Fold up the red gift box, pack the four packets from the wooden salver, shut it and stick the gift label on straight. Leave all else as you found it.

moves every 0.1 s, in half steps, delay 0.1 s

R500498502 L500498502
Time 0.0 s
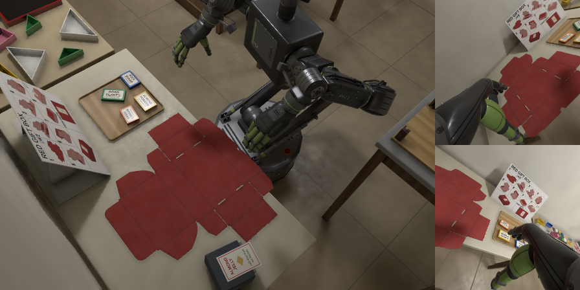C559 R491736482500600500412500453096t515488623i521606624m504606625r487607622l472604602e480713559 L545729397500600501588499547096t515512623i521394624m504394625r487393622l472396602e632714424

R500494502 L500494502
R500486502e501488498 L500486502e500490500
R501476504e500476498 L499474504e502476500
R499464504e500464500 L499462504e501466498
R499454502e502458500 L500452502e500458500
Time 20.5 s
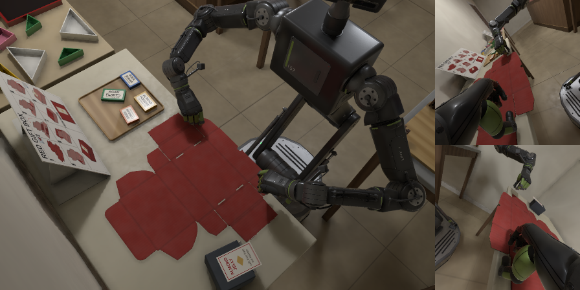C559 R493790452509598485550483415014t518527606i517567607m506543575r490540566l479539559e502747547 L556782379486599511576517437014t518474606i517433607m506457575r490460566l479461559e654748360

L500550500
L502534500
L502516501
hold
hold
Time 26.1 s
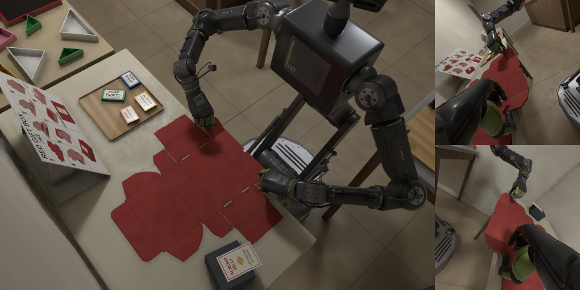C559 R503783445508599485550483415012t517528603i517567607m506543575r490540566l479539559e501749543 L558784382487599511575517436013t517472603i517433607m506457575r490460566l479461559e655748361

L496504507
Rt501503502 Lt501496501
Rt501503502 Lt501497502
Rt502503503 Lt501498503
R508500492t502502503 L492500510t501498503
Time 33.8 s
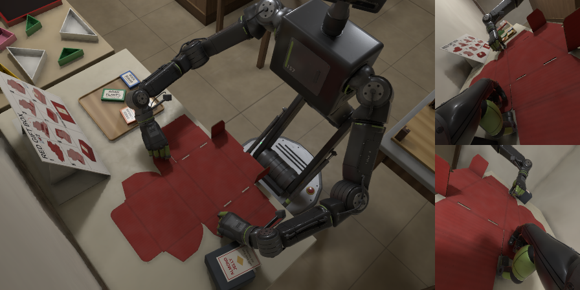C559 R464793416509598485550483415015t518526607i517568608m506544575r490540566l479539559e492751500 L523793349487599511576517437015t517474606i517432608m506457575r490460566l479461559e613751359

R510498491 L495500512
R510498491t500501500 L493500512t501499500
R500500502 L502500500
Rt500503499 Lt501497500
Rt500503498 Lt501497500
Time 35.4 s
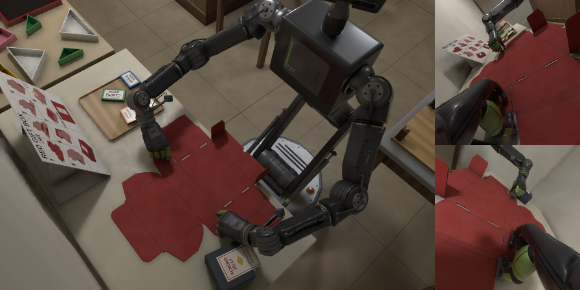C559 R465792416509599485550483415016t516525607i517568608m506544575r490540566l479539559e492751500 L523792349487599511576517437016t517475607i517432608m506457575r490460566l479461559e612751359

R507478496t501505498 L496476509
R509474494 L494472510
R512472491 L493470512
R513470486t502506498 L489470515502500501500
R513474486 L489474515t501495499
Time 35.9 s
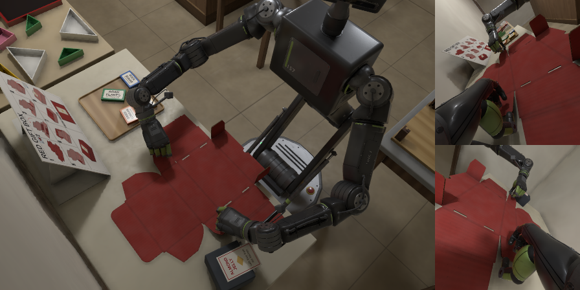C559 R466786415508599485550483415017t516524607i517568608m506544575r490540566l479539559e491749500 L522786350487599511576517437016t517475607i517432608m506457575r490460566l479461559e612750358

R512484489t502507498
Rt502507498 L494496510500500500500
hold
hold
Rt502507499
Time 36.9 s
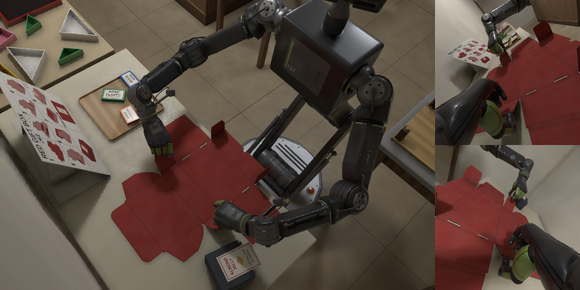C559 R469779411508598485550483415013t517528604i517568608m506544575r490540566l479539559e490748498 L519780353487599511576517437016t517475606i517432608m506457575r490460566l479461559e610748358

R525486475 L478484528
R525490475 L476488529
R524492473t501500502 L475492531t500497500
R524496473t501498503 L477496531
R521502476t500496504 L480504526t499501501
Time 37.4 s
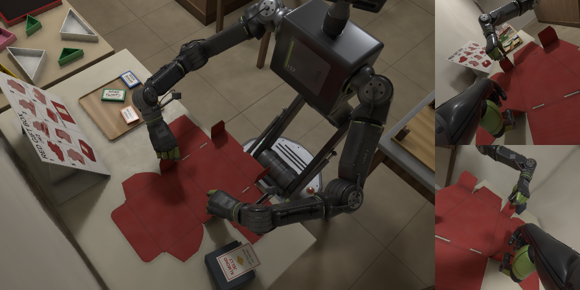C559 R475775404509598485550482415008t518533603i517568608m506544575r490540566l479539559e491748494 L513776361487598511576517437010t518469603i517432608m506457575r490460566l479461559e606748359

R520510474t500494505 L477510522t499503502
R523518467t499493505 L469516526
R521526462t499491506 L464524530t498506504
R522526457t499494503 L464532530t498507505
R523526459t499497501 L468536527t498508505
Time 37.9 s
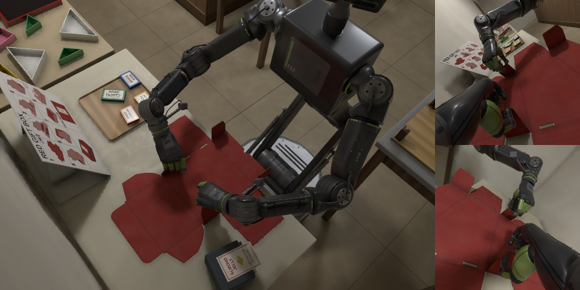C559 R480780395509598485549483415016t518525609i517568608m506544575r490540566l479539559e493749487 L505780368487599511576517437013t517472605i517432608m506457575r490460566l479461559e599749363

R521530468t499499499 L473534523t499505503
R513532478 L482532517t500503501
R509532487t499501498 L489530513
R506528492 L496528507t501500500
R505520497t500502499 L498520507t501499499
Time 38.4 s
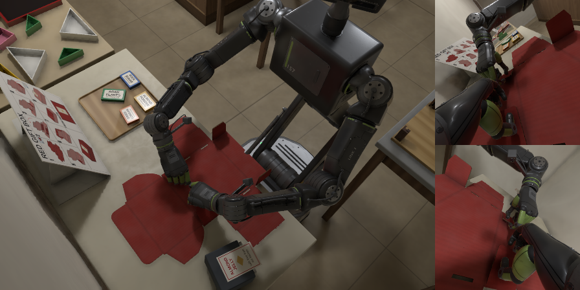C559 R483789389509598485549483415016t517525607i517567608m506544575r490540566l479539559e497751482 L500789371487598511576517437017t516477607i517433608m506457575r490460566l479461559e595752367

R506510499i500501500 L500510506t501498499
Lt501498499
R504500499 Lt501498500
Rt500501500i500502500 L498502507t501499500i500497499
R502490501 L500492506
R499468504 L503470503
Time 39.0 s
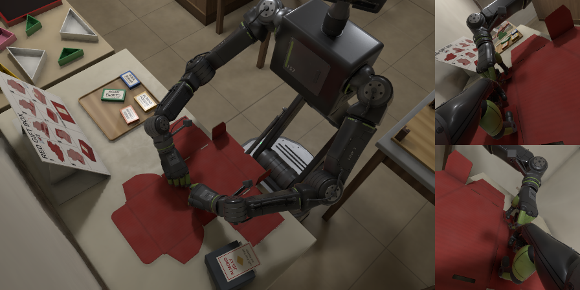C559 R483791389509598485549482415014t517526606i517567608m506544575r490540566l479539559e497752482 L500791371487598511576518437014t517474605i517434607m506457575r490460566l479461559e595752367

R494450510 L507450496
R490444517i499502500 L514444488
R485446520i499500500 L518446481i500500501
R483450523i500499500 L519450479t500500501i500501501e509476477
R483450529e480478519 L527450477
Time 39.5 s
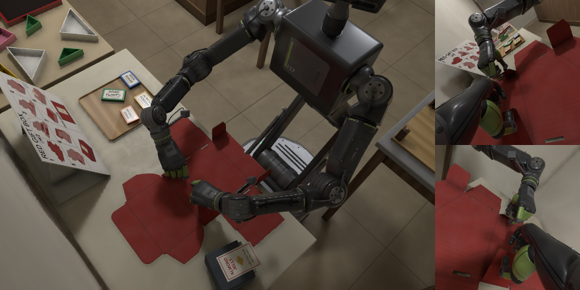C559 R480778392509598485549482415015t517527606i517569608m506544575r490540566l479539559e493748485 L503779368486598511576518437015t517474606i517431608m506457575r490460566l479461559e598748362

R477448547e476478535 L544448470i500501500
R476454568 L562452468
R483474587 L581472469
R489494596500498500500 L592494473500502500500
R489510596500494500500 L595510474500506500500
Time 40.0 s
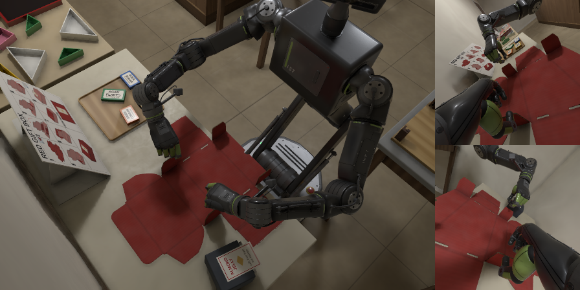C559 R475769409508598485550483415014t517527606i517568608m506544575r490540566l479539559e489746501 L519769360486598511576517437015t517474607i517432608m506457575r490460566l479461559e613746356

R487520594501492498500 L590520473502508500500
R486528590501488498500 L586528472502512500500
R483534589500486500500 L585534470500514498500
R485536588500486500500 L585536470500514498500
R487542586502486500500 L582542473500514500500
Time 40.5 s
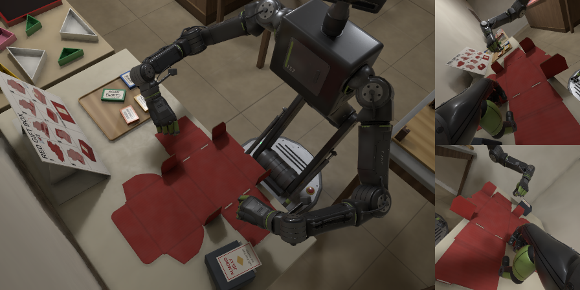C559 R470777437510598486559482421014t517527606i517568608m506544575r490540566l479539559e491748520 L545777351488598512568518429015t517474607i517432608m506457575r490460566l479461559e632748355

R489554571502488500500 L569554479500512500500
R492562551500492500500 L549562483500508498500
R496556526500496500500 L525556492
R500538506 L508538498
R502518500 L500518502
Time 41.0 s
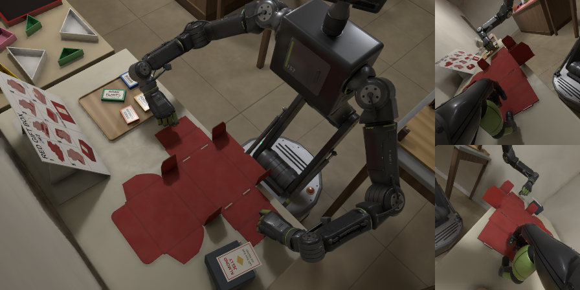C559 R468790448511598486564482425014t517527606i517568608m506544575r490540566l479539559e494751525 L556790347489598513564518425015t517474607i517432608m506457575r490460566l479461559e638750357

hold
hold
L502498501
R503502497 L503500495500502500500
R506506492 L503504489
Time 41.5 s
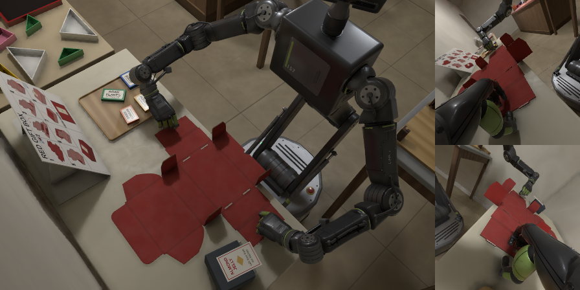C559 R468792448511599487564483425014t517527606i517568608m506544575r490540566l479539559e494751525 L556792347489599513563517425015t517474607i517432608m506457575r490460566l479461559e638751357

R506506492 L502504491
L501502498
R502500500 L502500501
L502502501
Rt501499500
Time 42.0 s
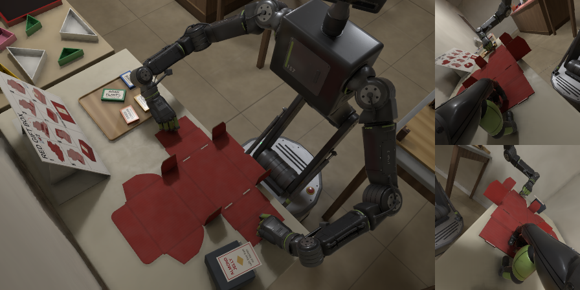C559 R469793446511599487564483425014t517527606i517568608m506544575r490540566l479539559e494752524 L556793346489598513563517424014t517473606i517432608m506457575r490460566l479461559e637751357

L500502502
hold
R502500501
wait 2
Rt500500501
R504500499 L499500504
R507500494 L496498507
R508500492t501500501 L494496510
R510500491 L494496510
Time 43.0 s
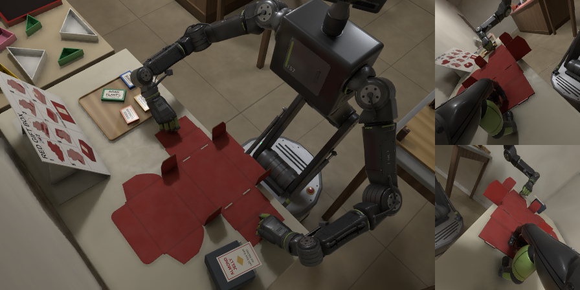C559 R470793446511599487564483425015t517526606i517568608m506544575r490540566l479539559e494752524 L556793346489599513563517424015t517474606i517432608m506457575r490460566l479461559e637751357

R510500491 L494498510
R510500491 L492498510
R500498502500500500500 L502498501
R501500504t500502500
Lt500498499
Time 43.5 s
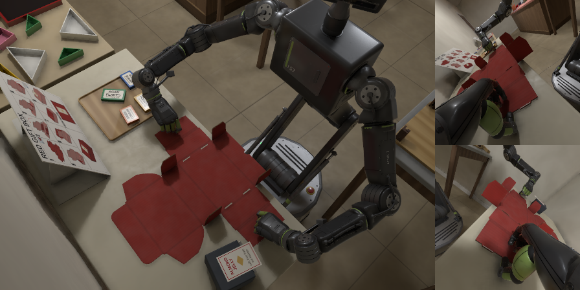C559 R471793444511599487564484425015t518526607i517568608m506544575r490540566l479539559e494752523 L555793348489598513563517424015t517474607i517432608m506457575r490460566l479461559e637751358

L500498500
Rt500501500
hold
R502500500
R503502497498500499500 L499498504
R507502494 L496498507t499499500
R508502492t500502500 L492498510t499498499
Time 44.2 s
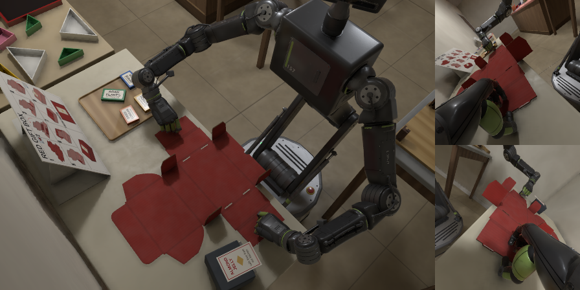C559 R471793444511598487564483425016t517525607i517568608m506544575r490540566l479539559e495752523 L554793348489599513563517425016t517475607i517432608m506457575r490460566l479461559e637751358

R500500502 L502498500
Rt500503499 Lt499496498
Rt500503499
hold
hold
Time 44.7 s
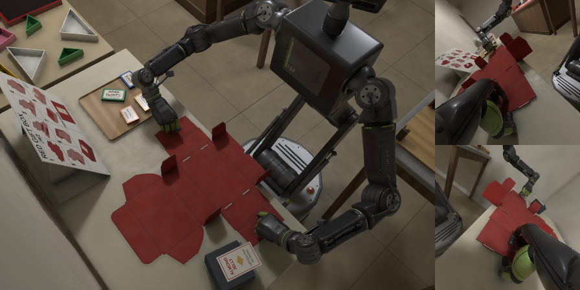C559 R471793444511598486564483425015t517526606i517568608m506544575r490540566l479539559e495752523 L555793347489598513563517425015t516474606i517432608m506457575r490460566l479461559e637751358

Lt501498500
R502500500 L499498502t501497500
R504500499500502498500t499502500 L497498505
L497498505
hold
R501498498t500503499 L497496505t501496499
R501494498 L497494505
R503490497 L499488504
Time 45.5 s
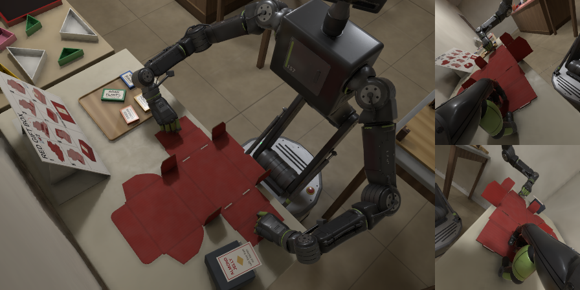C559 R470793444512598487563482424015t517526607i517568608m506544575r490540566l479539559e495752523 L554793348489599513563517425016t517475607i517432608m506457575r490460566l479461559e636751358

R505480497 L499480504t500495498
R507472496 L496474507
R510466491t500504499 L493468512t500494498
R513462486t500505498 L490464517500502502500t500494498
R516462482 L486464520
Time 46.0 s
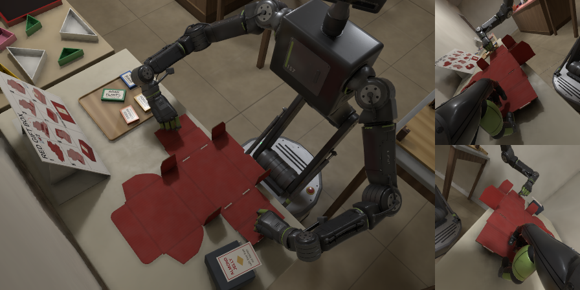C559 R471787444512598487562482424017t517524607i517568608m506544575r490540566l479539559e493751524 L553787348489599513563517425016t517476607i517432608m506457575r490460566l479461559e636750356

R519464479 L483466523t500493497
R521470476 L482472525
R519480479t500506498 L483482523t500493498
R513492486 L491492515
Rt500505499
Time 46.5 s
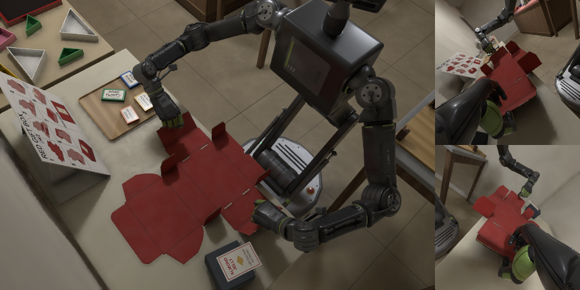C559 R475779440511598486563482424015t517526605i517568608m506544575r490540566l479539559e492750522 L550779353488598513563517424013t517473604i517432608m506457575r490460566l479461559e635749356

Rt500505500
R505502497 L499504504t500497501
hold
Rt500503501 Lt500499502
R499502502 L504502499t501500503
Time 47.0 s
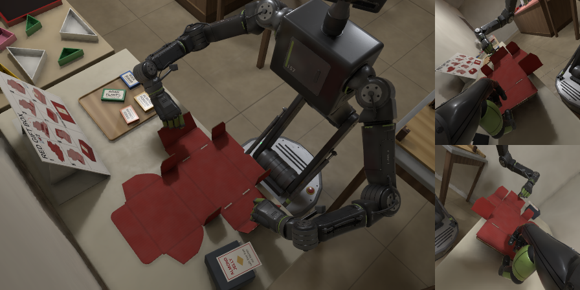C559 R475779439512598486563482424013t517528604i517568608m506544575r490540566l479539559e492750522 L550779353488598513563517424011t517470604i517432608m506457575r490460566l479461559e635749356

R492500510t501502502 L510500491
R486502518 L516502482t501500502
R482502527t500498501 L523504476t500502500
R498498509502504501500t500497501 L523510478503500505500
R524494480505510505500 L520520481511500510500
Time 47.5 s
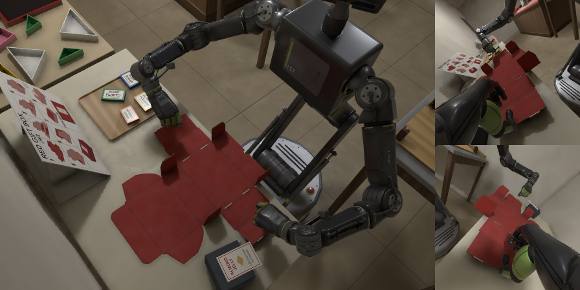C559 R472780443512598486562482424012t517529606i517568608m506543575r490540566l479539559e492749524 L553780348488598514563518424013t518472607i517432608m506457575r490460566l479461559e637748356

R549494449510516508500t500498500 L516532482516500513500t500501500
R567496430512520507500 L511544485516500513500
R575498421513522509500 L506542492511500510500
R576500423513524509500 L502530500505500505500
R574506424508520506500 L500514502502500501500
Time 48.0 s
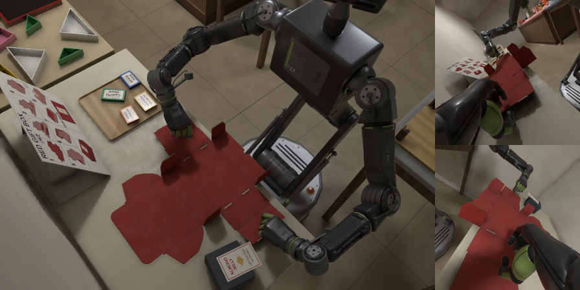C559 R487780427503600496549495413014t517526606i517568608m506544575r490540566l479539559e493753515 L556790345478594525560533427014t517473607i517432608m506457575r490460566l479461559e636752358

R570514425505512505500
R566526426
R562536429500502500500 L500498502
R546544451
R520544481
